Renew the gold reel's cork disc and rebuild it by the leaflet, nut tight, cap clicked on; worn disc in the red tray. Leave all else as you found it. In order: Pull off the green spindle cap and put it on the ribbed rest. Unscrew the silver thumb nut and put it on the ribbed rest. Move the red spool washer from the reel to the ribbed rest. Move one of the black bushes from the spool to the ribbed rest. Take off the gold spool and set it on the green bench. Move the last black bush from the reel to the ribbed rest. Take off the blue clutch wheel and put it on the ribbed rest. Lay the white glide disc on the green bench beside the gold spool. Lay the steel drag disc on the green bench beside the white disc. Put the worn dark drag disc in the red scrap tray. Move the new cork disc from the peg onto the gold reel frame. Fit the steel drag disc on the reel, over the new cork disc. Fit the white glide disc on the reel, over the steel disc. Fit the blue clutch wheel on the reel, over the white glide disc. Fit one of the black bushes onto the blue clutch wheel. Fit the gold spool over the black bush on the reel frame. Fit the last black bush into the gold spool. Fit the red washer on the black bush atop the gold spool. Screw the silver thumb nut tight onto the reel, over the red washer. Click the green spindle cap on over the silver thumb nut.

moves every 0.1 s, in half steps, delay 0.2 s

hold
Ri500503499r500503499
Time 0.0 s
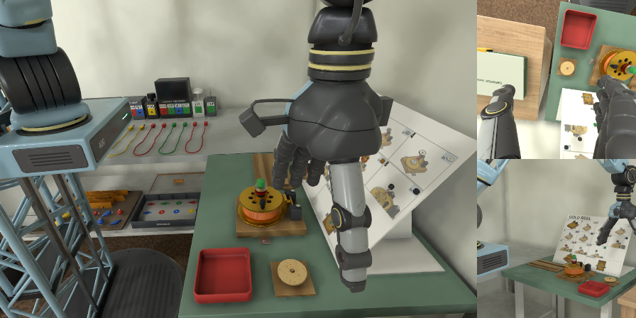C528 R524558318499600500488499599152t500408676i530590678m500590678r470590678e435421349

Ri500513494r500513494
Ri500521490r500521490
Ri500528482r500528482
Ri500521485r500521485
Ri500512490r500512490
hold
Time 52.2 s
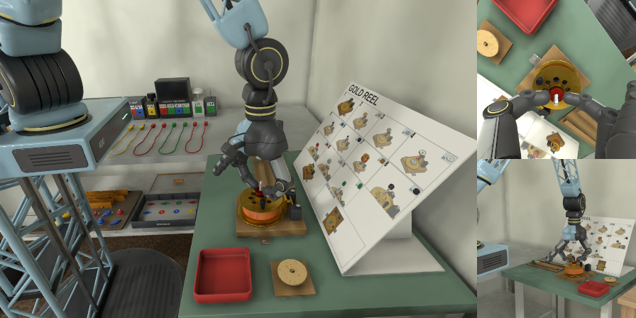C528 R508585370500600500433500574020t500477658i530624657m500520660r470624657e444420362

Ri500492506r500493506
R500492500t500504499i500492506m500495498r500492506
R500484500i500492506m500494498r500492506
R500480500t500504498i500492505r500492506
R500478500i500492505m500494498r500492505
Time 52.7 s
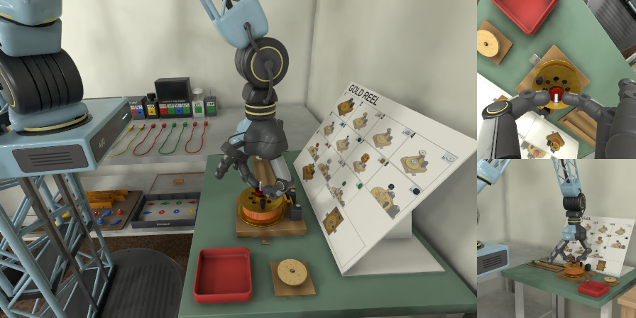C528 R508584370500600500433500574018t500477658i530613666m500519660r470613667e443419362

R500470500i500492505
R500462500i500492505r500498501
R500462504500496500500i500492504r500496502
R501470515500492500500t500504498i500495502r500495502
R505490542500482500500
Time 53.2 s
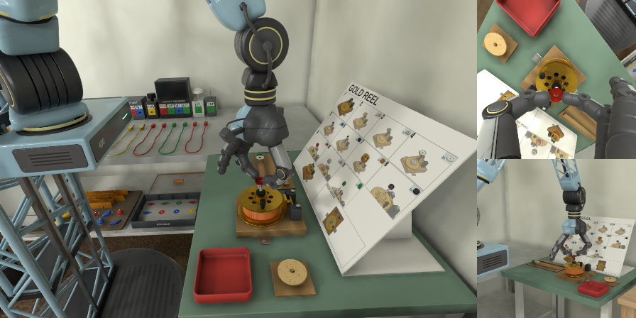C528 R508576370500600500432500574018t500477658i530601674m500519660r470606671e437416364

R506510568500474500500i500496502r500495502
R508526594500466500500r500494503
R509536605500464500500
R509540609500462500500
R510540608500462500500
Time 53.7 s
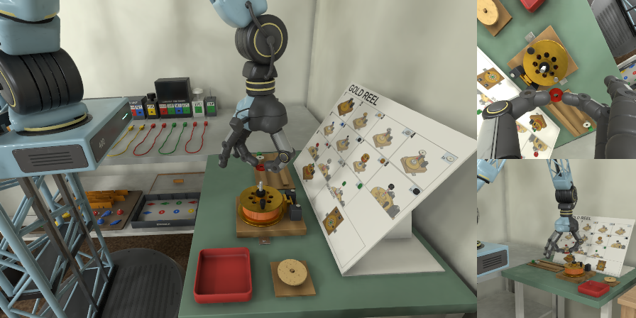C528 R509579388500600500417500556018t500477658i530595676m500519660r470596676e442417369

R509540609500462500500
R509540609500464500500
R508544607502464499500
R509548600502462499500
R507550579500466500500
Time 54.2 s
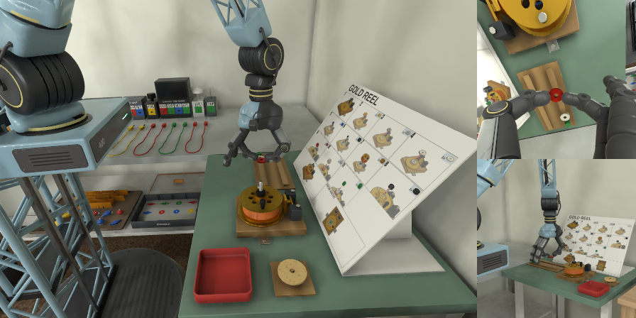C528 R512589416500600500404500526018t500477658i530595677m500519660r470595676e458425378

R507550555500474500500
R502540528502486499500
R500528509
R500514500
R499508498
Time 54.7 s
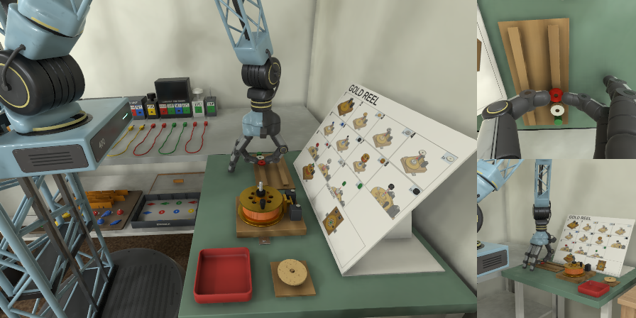C528 R513600428500600500400500507018t500477658i530595677m500519660r470595676e469433385

hold
R499504498499500498500
hold
hold
hold
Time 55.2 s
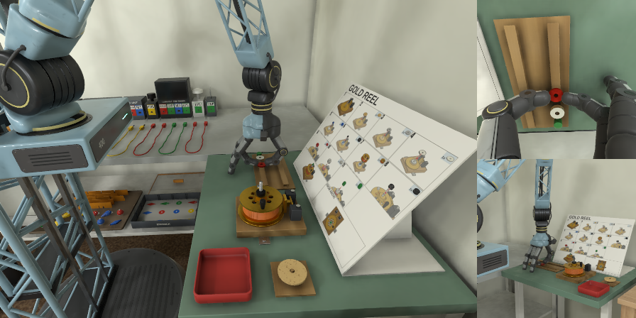C528 R513601428499600500400499507018t500477658i530595676m500519660r470595676e470434385

R499500498t500502499m500497499
Rt500501500m500499500
Rt500499500m500501500
R499498498
R498482496501504497500t500498500m500502500
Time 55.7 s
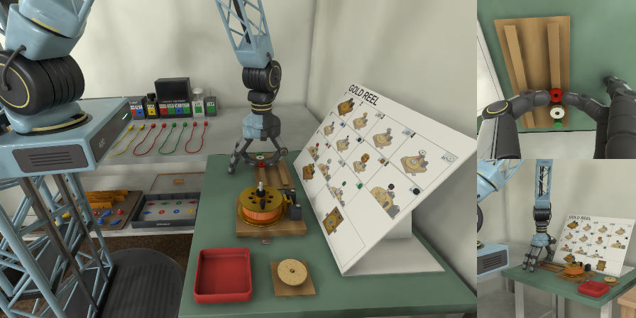C528 R513601428499600500400499507018t500477658i530595676m500519660r470595676e470434384

R499462489501508497500t500499500m500500499
R498444463499518498500t500501500i500507496m500501500r500507496
R495440434500528500500t500501500i500517491r500517491
R490448407500534500500i500523486r500519489
R491458393500534500500r500518488
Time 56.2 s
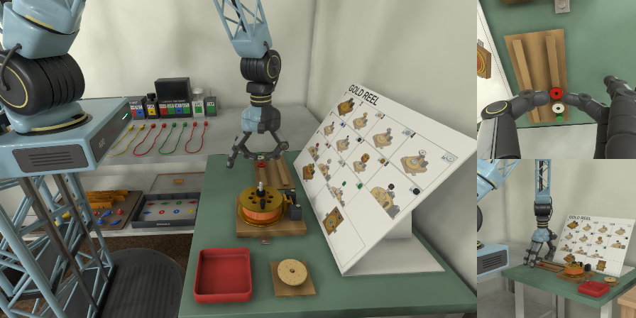C528 R513593423500600500401500516020t500477658i530598675m500520660r470598675e464429383

R491466391500534500500i500512491r500513490
R491468389500534500500i500509493r500511491
R490468387500534500500
R491468389500534500500i500504497
R492472393501534502500
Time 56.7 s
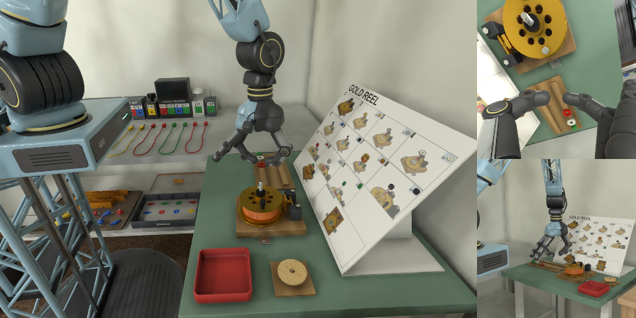C528 R510583397501600500411501545020t500477658i530622659m500521660r470622659e449420371

R492476397498532501500r500501499
R494490419498526501500
R494504445498520501500
R498526472500512500500e516510497
R500542491e531518500
